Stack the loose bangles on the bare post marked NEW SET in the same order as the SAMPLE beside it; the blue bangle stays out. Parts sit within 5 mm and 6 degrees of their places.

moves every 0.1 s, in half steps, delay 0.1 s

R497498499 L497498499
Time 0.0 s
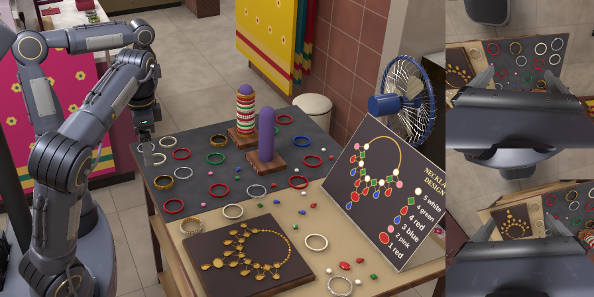C535 R446680498500600500480500598110e421634425 L436698590500600500480500598110e365635559

B505497495
B515490483
B526482471
R508502491 B531479465
L506500494 B526482471
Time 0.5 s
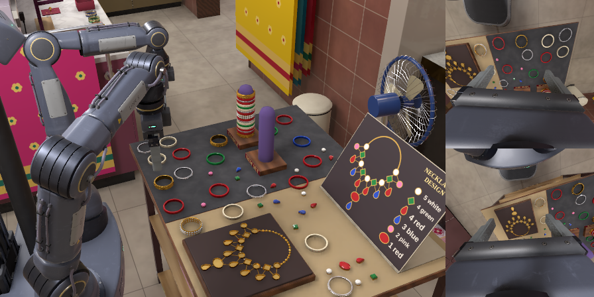C535 R456680490500600500486500599110e425634420 L451698582500600500485500599110e375635556

B515490483
hold
hold
hold
hold
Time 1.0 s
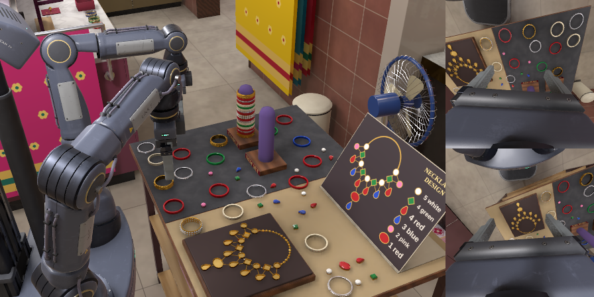C535 R461680484500600500490500599110e429634414 L461698577500600500490500599110e387635552

hold
hold
hold
L492510515501492502477
L491524532500482506500
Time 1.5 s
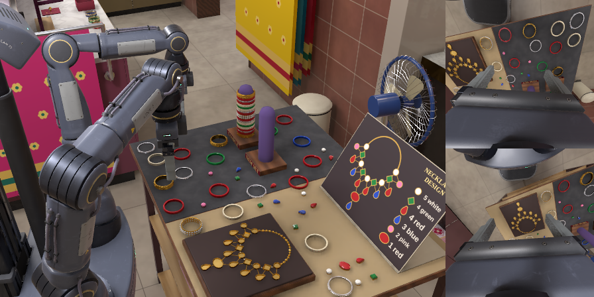C535 R462680484500600500490500599110e429634414 L462698577500600500489500599110e388635553

L490534547499474509500
L491538553497470511500
L493538552497466511500
L497538549497464511500
L499532542497464509500
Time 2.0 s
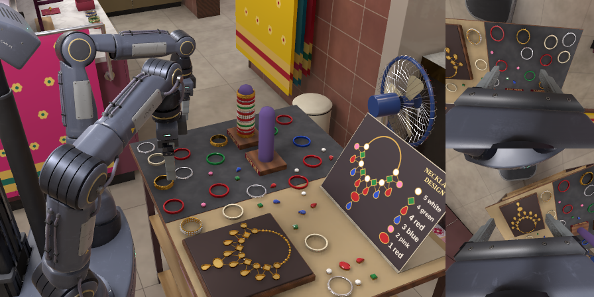C535 R462680484500600500490500599110e429634414 L460708590490599496463500593087e397636555

L500530540495462510500
L499526536493464511500
L501524531493464511500
L503524529492464509500
L503522529492464509500
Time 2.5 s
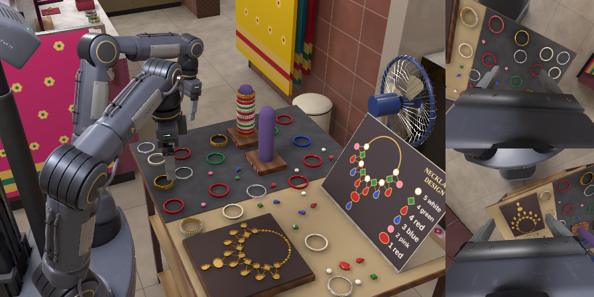C535 R462680484500600500490500599110e429634414 L461716601483597485433500574087e410639561

L504520526492464509500
L505520524492464507500
L506520525489464505500
L505518524489464505500
L505518524489464505500
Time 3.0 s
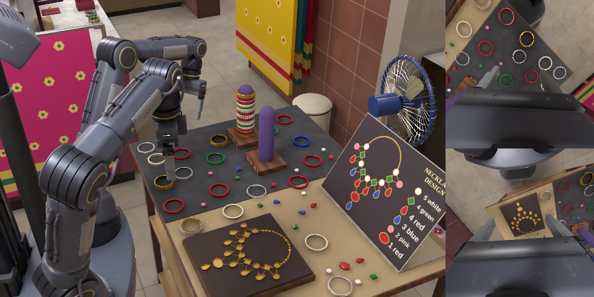C535 R462680484500600500490500599110e429634414 L463722608484594470412500548087e421646567

L505518524489464505500
L507518523489464504500
L507518521488464502500
L507518521488464502500
L507518523490464501500
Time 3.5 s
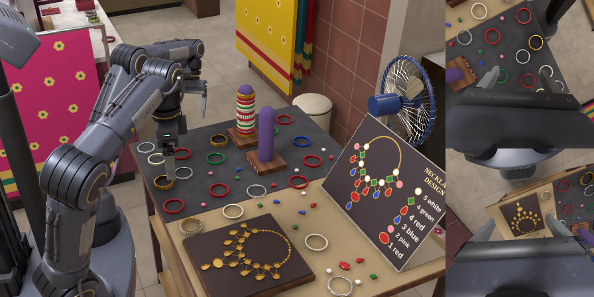C535 R462680484500600500490500599110e429634414 L465728615493590456401500515087e428655576

L509516522489464499500
L509518522487464500500
L509518522487464498500
L509518522489464497500
L509518522489464497500
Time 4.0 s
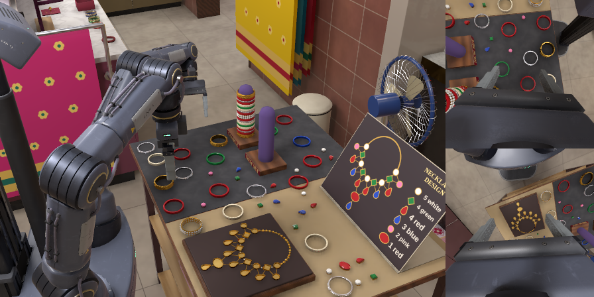C535 R462680484500600500490500599110e429634414 L468733622510584446402500481087e429664584

L512520524488464495500
L512522526490462495500
L512522526489464493500
L512522526489464493500
L513524527489462493500
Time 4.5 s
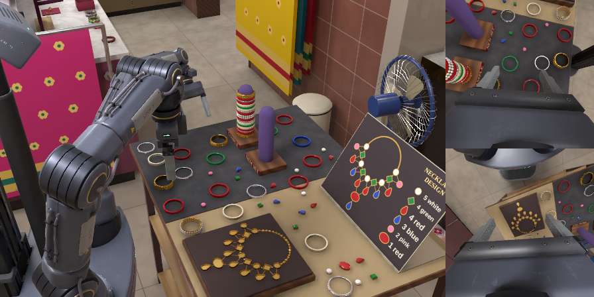C535 R462680484500600500490500599110e429634414 L471739629532577445414500450087e427671590

L515524529491462492500
L516526531491464490500
L518530530493464490500
L521534533493462490500
L525538534493464490500
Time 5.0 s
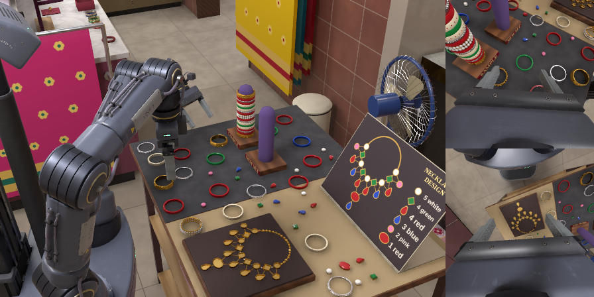C535 R462680484500600500490500599110e429634414 L476747638556569453436500423087e424676595

L528544537495464489500
L532546534497466490500
L530548530497468490500
L527544519497474490500
L518534509498482494500
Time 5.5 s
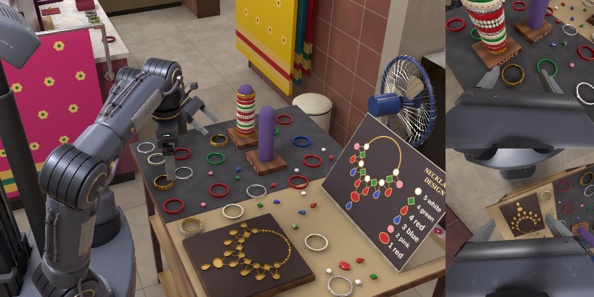C535 R462680484500600500490500599110e429634414 L485760647574561470463500407087e423684599

L509518501499490498500
hold
hold
hold
L497498499
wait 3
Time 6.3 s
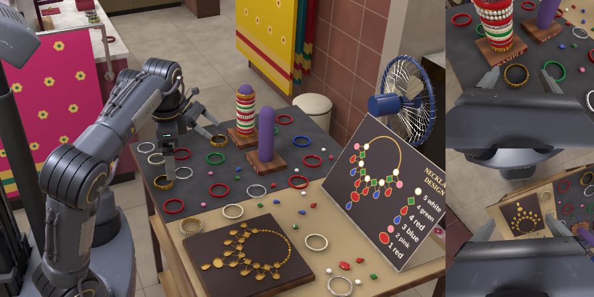C535 R462680484500600500490500599110e429634414 L486764648576559474469499405087e423686600

hold
L499496496
L499494496
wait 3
L512520498501500497500
L527544500
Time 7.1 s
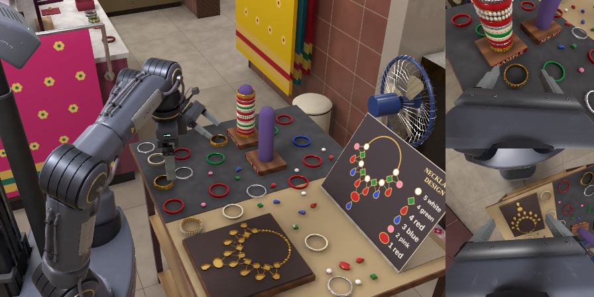C535 R462680484500600500490500599110e429634414 L487764648576559474469499405087e423686600

L529556497
L520548498500500500479
L510530497
L501512497
hold
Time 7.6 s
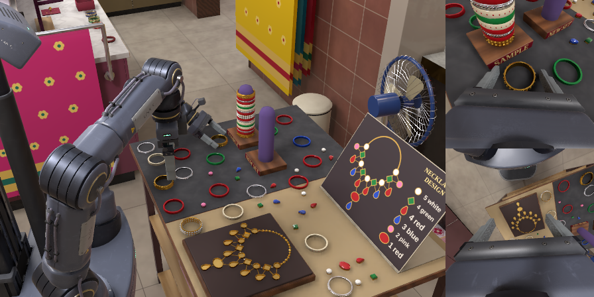C535 R462680484500600500490500599110e429634414 L492776648577559474468500405087e426696602

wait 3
L499498498500500500497
hold
hold
L497492499
L497470497
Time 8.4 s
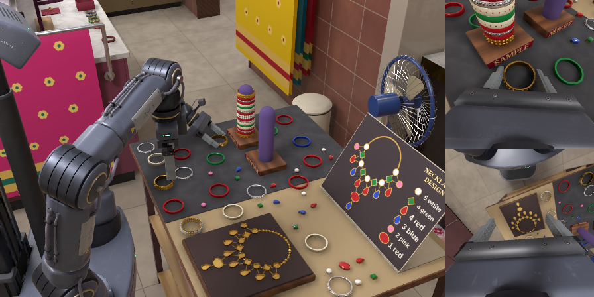C535 R462680484500600500490500599110e429634414 L492776648577559475469500405069e426697602

L499446496
L501422489
L502406480502498499500
L506400471
L510396463500498500500
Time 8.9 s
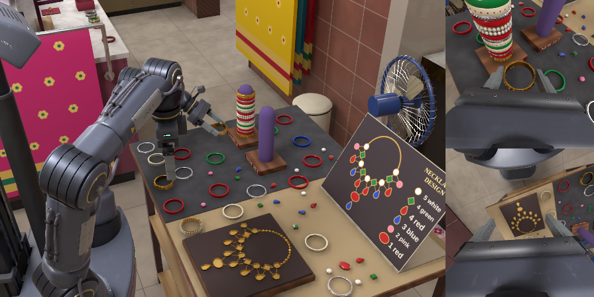C535 R462680484500600500490500599110e429634414 L493758645577559476470501405069e425684598

L516400457500496500500
L521402452500496500500e497422449
L523406447498496501500e496428447
L529410447500494500500e492436448
L536416447500494500500
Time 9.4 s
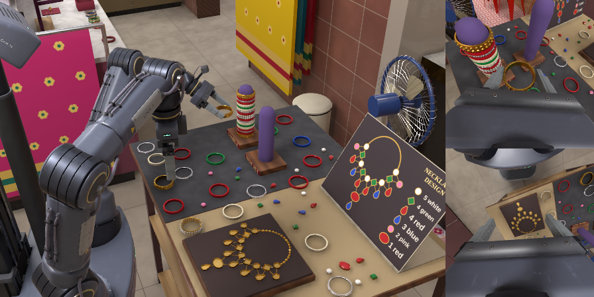C535 R462680484500600500490500599110e429634414 L498732633578559479474500404069e423662585

L544418446499494498500
L555422447500496500500
L564432451500496500500
L578444455500496500500
L586460461500496500500
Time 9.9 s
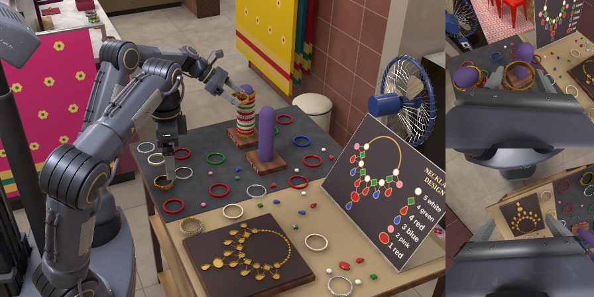C535 R462680484500600500490500599110e429634414 L513713620579559483479500402069e421650573

L589480468
L581496472499498498500
L562506477
L540510481
L519506488502498499500
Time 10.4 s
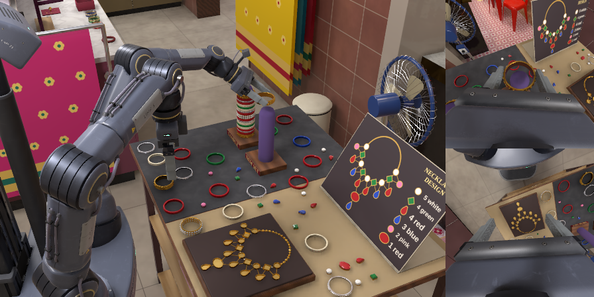C535 R462680484500600500490500599110e429634414 L534711613579559484480500402069e432653571

hold
hold
L497498499
hold
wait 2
L495514497
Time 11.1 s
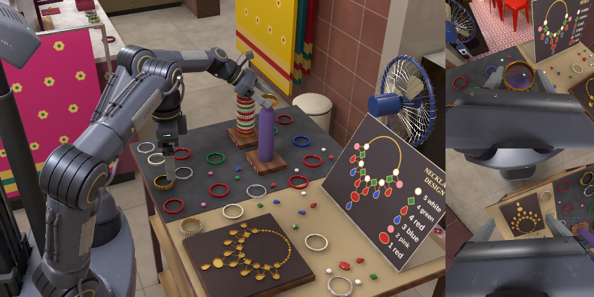C535 R462680484500600500490500599110e429634414 L536712612580559485481501402069e433654570

L495534497498500501500
L497544497
L497544497
L497544497
L497546499
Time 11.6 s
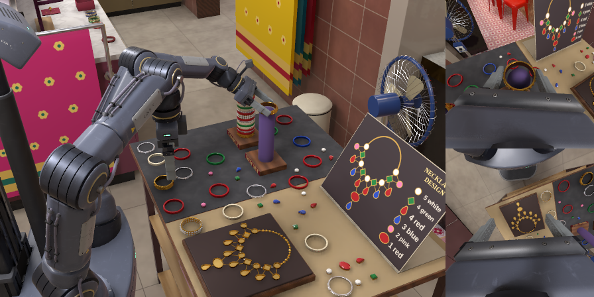C535 R462680484500600500490500599110e429634414 L536721611579559484481499402069e434656572

L499562496
L497578499
L499588498
L497596499
L497600497
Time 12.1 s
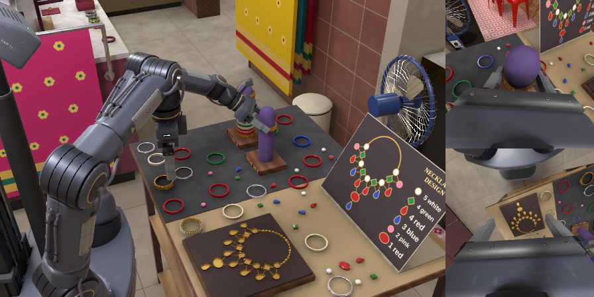C535 R462680484500600500490500599110e429634414 L536739612579559484481500402069e438664578

L497596499
L497588499
L497572499
L497554497
L499538496500500500519
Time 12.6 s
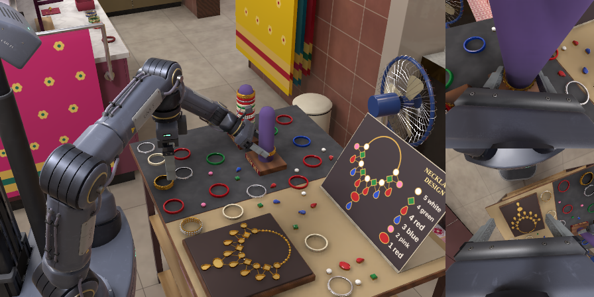C535 R462680484500600500490500599110e429634414 L536764612579559484481499402069e442678585

L499518498
hold
hold
hold
hold
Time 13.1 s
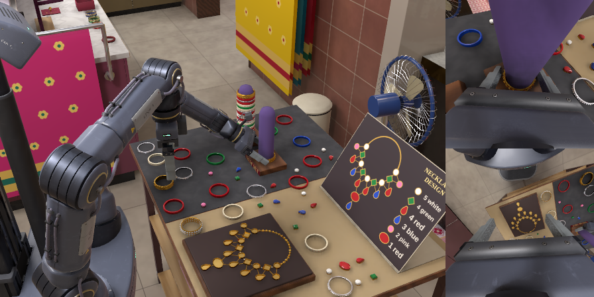C535 R462680484500600500490500599110e429634414 L536770612579559484481499402086e443682587

hold
hold
L477482501502500499500
L453466504
L429452501502502499500
L417452490500504500500
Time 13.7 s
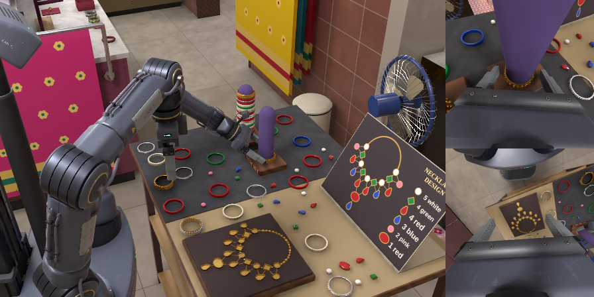C535 R462680484500600500490500599110e429634414 L531767612580559485481500402088e439677587

L415464462500508500500
L416480432500512500500
L417490415500516500500
L417492409500520500500
L419492410500522500500
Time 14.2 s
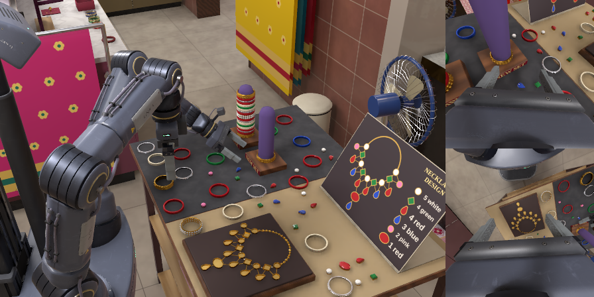C535 R462680484500600500490500599110e429634414 L509759600578559479473501404088e424662585

L420494412498520501500
L424500413498516501500
L436508422500514500500
L461522441500510500500
L485530465
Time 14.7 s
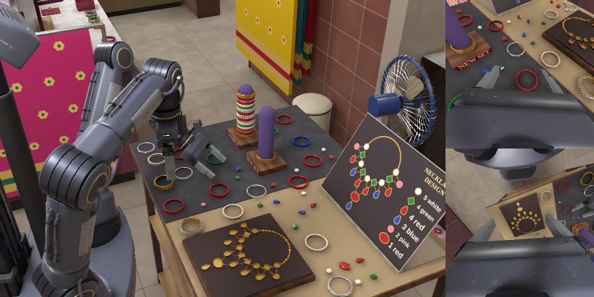C535 R462680484500600500490500599110e429634414 L489759578574559467459501409088e415654581

L494522481
L496508493500502500500
hold
hold
hold
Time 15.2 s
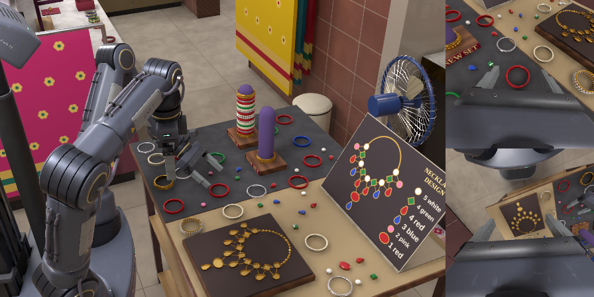C535 R462680484500600500490500599110e429634414 L487763574573559465457501410088e416657583

hold
hold
L511520495498500501500e522518510
L520544492
L520552492
L515546493500500500479
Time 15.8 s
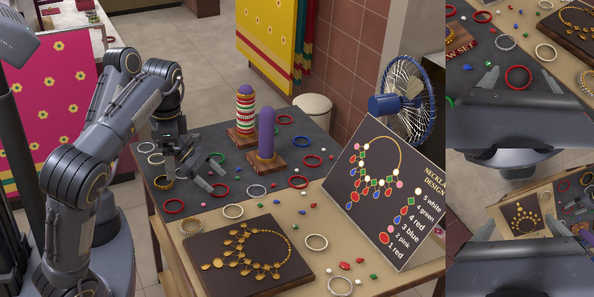C535 R462680484500600500490500599110e429634414 L490770573573559464456500410088e420661585

L507530496
L499514496
L497502499
hold
hold
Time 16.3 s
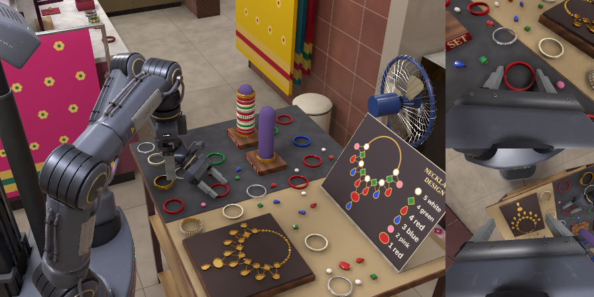C535 R462680484500600500490500599110e429634414 L491776572573559465457500410070e423667589

hold
L497498499500500500496
hold
L499496498
L499490498
L499470496
L499450498
L503426501
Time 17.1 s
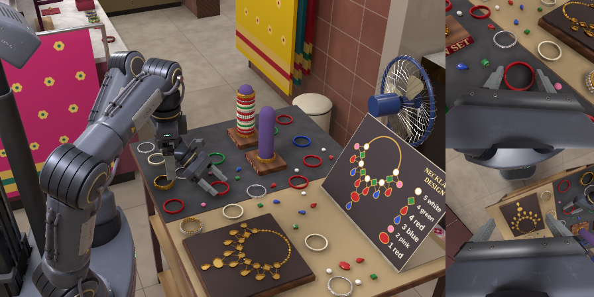C535 R462680484500600500490500599110e429634414 L491771572573559465457499410069e423665588

L508410506
L515400514
L523398520
L529400526
L534404529
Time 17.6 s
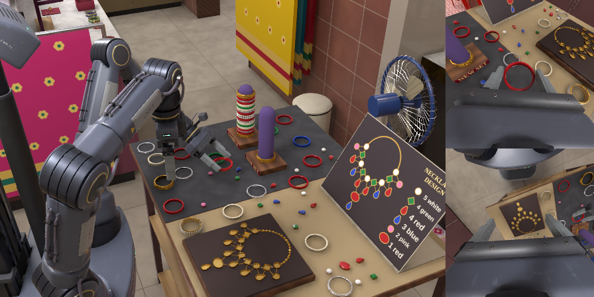C535 R462680484500600500490500599110e429634414 L496747576573559465456500410069e415649575

L540408534
L544408539
L546416540
L552418545
L555426548
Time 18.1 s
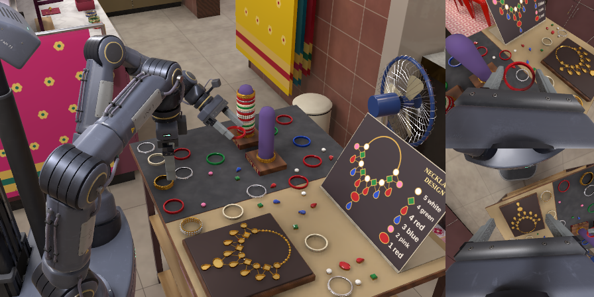C535 R462680484500600500490500599110e429634414 L508723587572559464456499410069e412644569

L558434551
L566446557
L572458561
L569478560
L563494556
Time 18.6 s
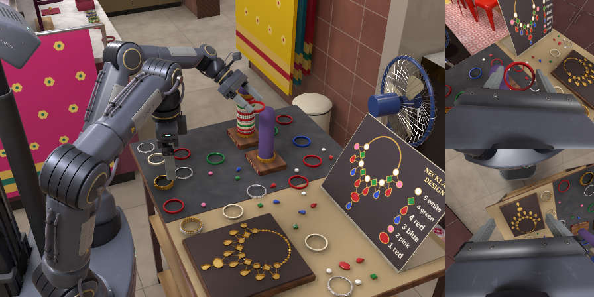C535 R462680484500600500490500599110e429634414 L525709602572559464456499410069e424651573

L547506544
L532510530
L515506514
hold
hold
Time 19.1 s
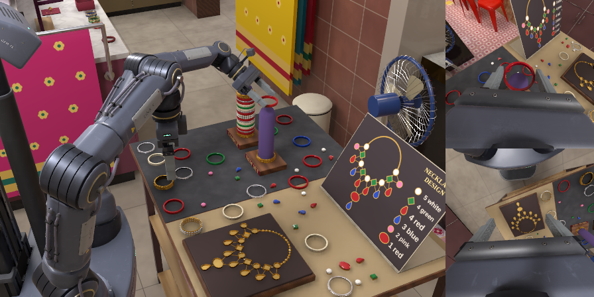C535 R462680484500600500490500599110e429634414 L535711611573559464456499410069e436663579

hold
hold
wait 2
L497518497
L497538497502500499500
L499548498
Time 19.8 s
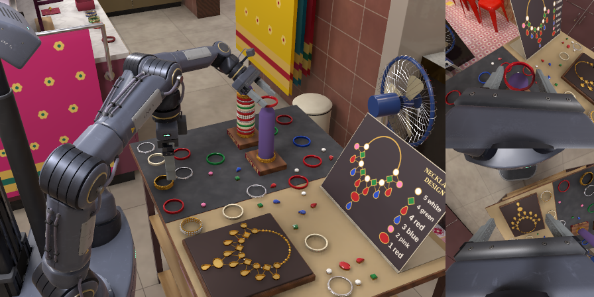C535 R462680484500600500490500599110e429634414 L535712611573559465457499410069e436663579

L499548498
L497552497
L497558497
L497576497
L497594499
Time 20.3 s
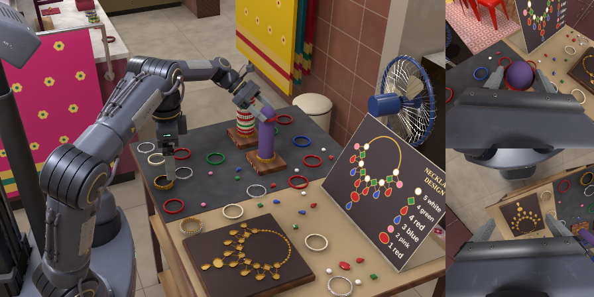C535 R462680484500600500490500599110e429634414 L535727611573559465456500410069e437667582

L497602499
L499604498
L497600499
L497590499
L497566499
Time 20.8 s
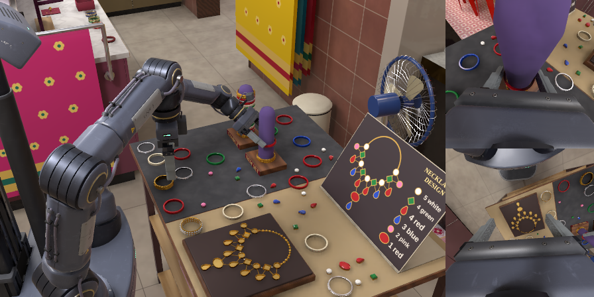C535 R462680484500600500490500599110e429634414 L535755611573559465456500410069e441680588

L499544496500500500518
L497520499
L497504499
hold
hold
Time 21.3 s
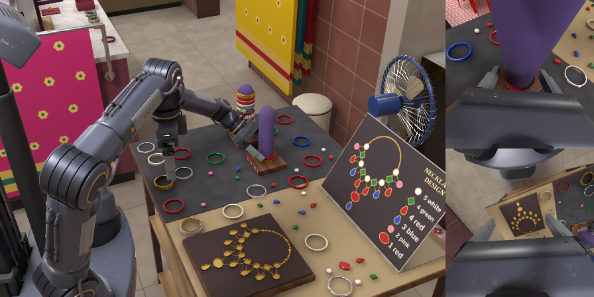C535 R462680484500600500490500599110e429634414 L535766611573559465456500410087e442687590

hold
L481482506
L461466514
L437454520
L423454509500504500500
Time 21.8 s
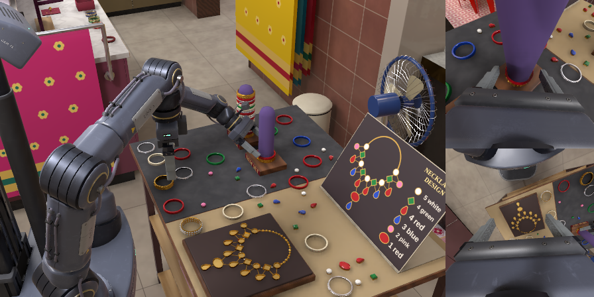C535 R462680484500600500490500599110e429634414 L529761613573559465456500410087e439684590

L420468473500510500500
L426486431500514500500
L445494404500516500500
L467500393501514502500
L492502387501510502500
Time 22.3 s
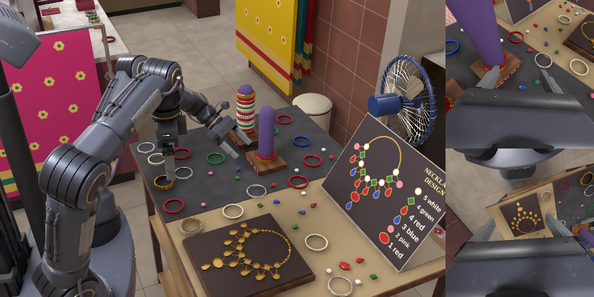C535 R462680484500600500490500599110e429634414 L512756600569559458448501415087e427669589

L510504390
L527510404500502500500
L534518420
L531526444
L523528468
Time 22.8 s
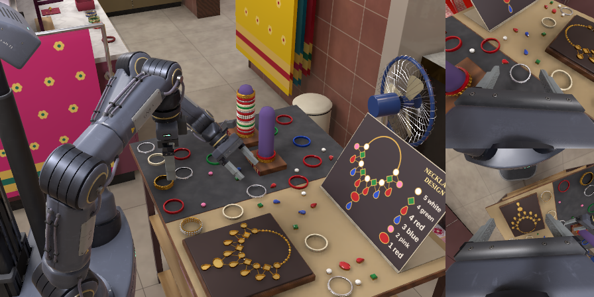C535 R462680484500600500490500599110e429634414 L517760575568559456445500416087e429664584

L510518484
hold
L497498499
hold
hold
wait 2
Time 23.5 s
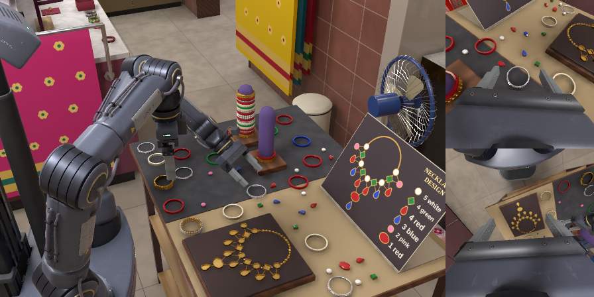C535 R462680484500600500490500599110e429634414 L519763572568559456445500416087e432667585

L508522493
L517546488
L519554488
L513546490499500498479
L505530494
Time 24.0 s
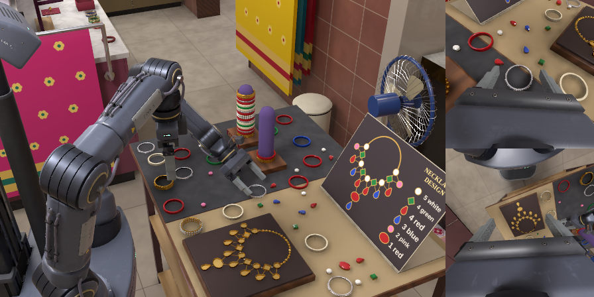C535 R462680484500600500490500599110e429634414 L523773570567559456445500416087e436674587

L499514498
L499500498500500500500
hold
hold
L497498499
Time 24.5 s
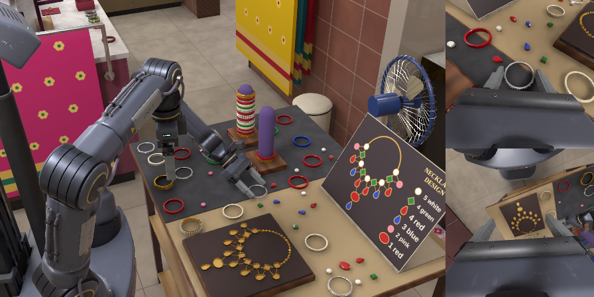C535 R462680484500600500490500599110e429634414 L523776570568559456445500416068e438678589

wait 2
L499496498
L499490498
L499470498
L497446499
L493422504
L489406512500498500500
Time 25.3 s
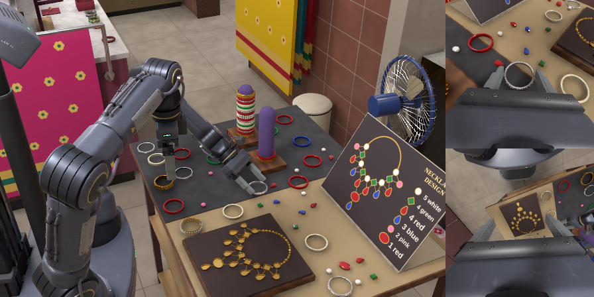C535 R462680484500600500490500599110e429634414 L523770570568559456445500416068e436673587

L487398519500496500500
L486398528500496500500
L485398534500496500500
L485398540500496500500
L488402543500494500500
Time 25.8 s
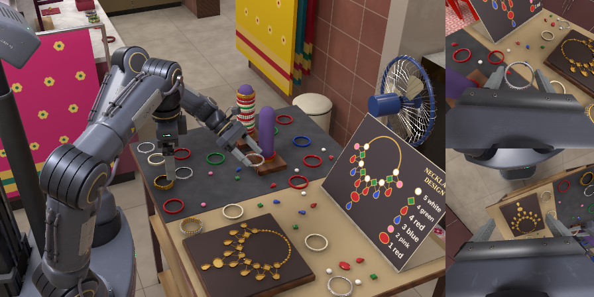C535 R462680484500600500490500599110e429634414 L520743577569559458448500414068e426656577

L495404550500494500500
L501404556500494500500
L510408560500494500500
L527420565500494500500
L540436569500494500500
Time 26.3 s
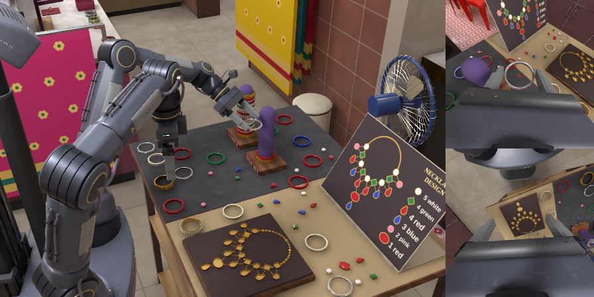C535 R462680484500600500490500599110e429634414 L520717591571559462453500412068e420649572

L555462569
L559488561501498497500
L547506548501498497500
L528510537
L512506519499498498500
